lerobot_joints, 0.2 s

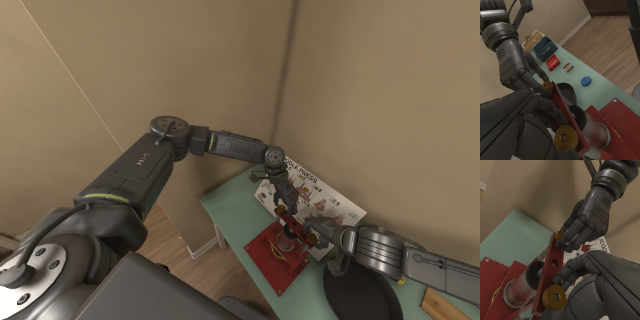R joints 82 54 -110 134 36 -49 55, 389 -94 285, 0 0 -100, 72 70 0, 32, tips 13 17 104, 20 62 105, 5 62 105, -8 34 55, -18 33 50. L joints 85 28 -106 91 122 -54 -70, 448 16 286, 0 1 -100, 45 90 0, 32, tips 13 -17 104, 19 -61 105, 4 -61 105, -9 -34 51, -18 -33 46. Torso joints 930. Base. Camera 129 33 803, 65 30 -70, 41 -91 0
{"right_j1.pos": 81.6, "right_j2.pos": 54.3, "right_j3.pos": -110.0, "right_j4.pos": 134.1, "right_j5.pos": 36.2, "right_j6.pos": -48.7, "right_j7.pos": 54.9, "right_grip.pos": 39, "right_thumb_x.pos": 12.9, "right_thumb_y.pos": 17.3, "right_thumb_z.pos": 104.2, "right_index_x.pos": 20.4, "right_index_y.pos": 61.7, "right_index_z.pos": 105.1, "right_middle_x.pos": 5.3, "right_middle_y.pos": 61.5, "right_middle_z.pos": 105.4, "right_ring_x.pos": -8.3, "right_ring_y.pos": 33.9, "right_ring_z.pos": 55.4, "right_little_x.pos": -18.0, "right_little_y.pos": 33.2, "right_little_z.pos": 50.1, "left_j1.pos": 85.0, "left_j2.pos": 28.3, "left_j3.pos": -106.0, "left_j4.pos": 90.7, "left_j5.pos": 121.6, "left_j6.pos": -53.6, "left_j7.pos": -70.0, "left_grip.pos": 39, "left_thumb_x.pos": 13.3, "left_thumb_y.pos": -16.6, "left_thumb_z.pos": 104.2, "left_index_x.pos": 19.5, "left_index_y.pos": -60.8, "left_index_z.pos": 105.3, "left_middle_x.pos": 4.4, "left_middle_y.pos": -60.9, "left_middle_z.pos": 105.1, "left_ring_x.pos": -8.7, "left_ring_y.pos": -34.1, "left_ring_z.pos": 51.4, "left_little_x.pos": -18.3, "left_little_y.pos": -33.1, "left_little_z.pos": 45.9, "t1.pos": 929.5, "forward.pos": 0.0, "left.pos": 0.0, "turn_left.pos": 0.0}

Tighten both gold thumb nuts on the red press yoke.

{"right_j1.pos": 88.8, "right_j2.pos": 54.3, "right_j3.pos": -116.4, "right_j4.pos": 129.7, "right_j5.pos": 51.5, "right_j6.pos": -35.7, "right_j7.pos": 31.4, "right_grip.pos": 39, "right_thumb_x.pos": 13.1, "right_thumb_y.pos": 17.4, "right_thumb_z.pos": 104.1, "right_index_x.pos": 20.4, "right_index_y.pos": 61.7, "right_index_z.pos": 105.1, "right_middle_x.pos": 5.3, "right_middle_y.pos": 61.5, "right_middle_z.pos": 105.4, "right_ring_x.pos": -8.3, "right_ring_y.pos": 33.8, "right_ring_z.pos": 55.0, "right_little_x.pos": -17.9, "right_little_y.pos": 33.2, "right_little_z.pos": 50.2, "left_j1.pos": 88.0, "left_j2.pos": 31.9, "left_j3.pos": -110.2, "left_j4.pos": 98.3, "left_j5.pos": 114.6, "left_j6.pos": -40.9, "left_j7.pos": -50.0, "left_grip.pos": 39, "left_thumb_x.pos": 13.2, "left_thumb_y.pos": -17.2, "left_thumb_z.pos": 104.2, "left_index_x.pos": 20.3, "left_index_y.pos": -61.7, "left_index_z.pos": 105.3, "left_middle_x.pos": 4.5, "left_middle_y.pos": -60.6, "left_middle_z.pos": 105.1, "left_ring_x.pos": -8.7, "left_ring_y.pos": -34.1, "left_ring_z.pos": 53.4, "left_little_x.pos": -18.2, "left_little_y.pos": -33.3, "left_little_z.pos": 49.6, "t1.pos": 929.6, "forward.pos": 0.0, "left.pos": 0.1, "turn_left.pos": 0.0}
